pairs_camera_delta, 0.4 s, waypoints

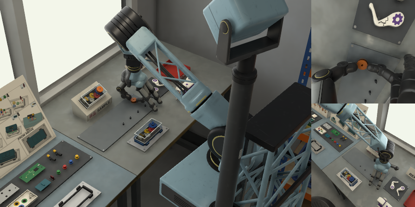R -100 -16 2271, -2 78 63, 94 24 -26, 23, tips 0 -26 158, 30 115 165, 0 20 159, -30 115 165. Camera 2237, 1 -78 -63

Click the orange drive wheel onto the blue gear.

position x=+19 y=-6 z=-62 rotation rx=+0.0 ry=+5.5 rz=+4.4 grip=-15 thumb thumb_x=+0 thumb_y=+5 thumb_z=-2 index index_x=+0 index_y=-5 index_z=+3 middle middle_x=+0 middle_y=-7 middle_z=-2 ring ring_x=+0 ring_y=-5 ring_z=+4
